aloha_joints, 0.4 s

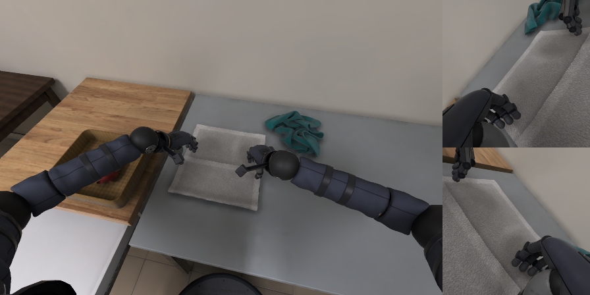R joints 44 36 -73 107 18 -64 59, 519 -84 839, 6 2 -100, 96 27 7, 49, tips 14 15 124, 21 79 125, 4 79 125, -12 80 122, -27 82 110. L joints 39 44 -59 98 44 -47 18, 556 160 840, 6 -4 -100, -84 53 -7, 49, tips 15 -15 124, 21 -79 125, 4 -79 125, -12 -79 122, -27 -81 110. Torso joints 743. Base. Head 4 52. Camera 125 5 1447, 61 4 -79, 7 -100 0
[0.679, 0.771, -1.025, 1.714, 0.762, -0.822, 0.308, 0.51, 0.015, -0.015, 0.124, 0.021, -0.079, 0.125, 0.004, -0.079, 0.125, -0.012, -0.079, 0.122, -0.027, -0.081, 0.110, 0.771, 0.632, -1.279, 1.864, 0.317, -1.114, 1.023, 0.51, 0.014, 0.015, 0.124, 0.021, 0.079, 0.125, 0.004, 0.079, 0.125, -0.012, 0.080, 0.122, -0.027, 0.082, 0.110, 0.743, 0.000, 0.000, 0.000, 0.069, 0.906]

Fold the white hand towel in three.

[0.690, 0.760, -1.020, 1.703, 0.758, -0.835, 0.320, 0.52, 0.015, -0.015, 0.124, 0.021, -0.078, 0.125, 0.004, -0.078, 0.125, -0.012, -0.079, 0.122, -0.027, -0.081, 0.110, 0.780, 0.624, -1.270, 1.852, 0.325, -1.127, 1.025, 0.51, 0.015, 0.014, 0.124, 0.021, 0.079, 0.125, 0.004, 0.079, 0.125, -0.012, 0.079, 0.122, -0.028, 0.081, 0.110, 0.743, 0.000, 0.000, 0.000, 0.069, 0.904]
